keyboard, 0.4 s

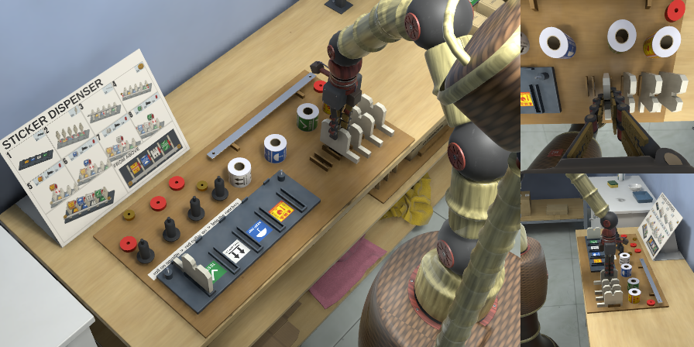R 186 1390 1226, 0 100 0, 66 0 75, 11. Base. Camera 1492, 0 79 62, 100 1 0

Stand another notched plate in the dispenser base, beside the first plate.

> a35 r35 s42 q22 x11
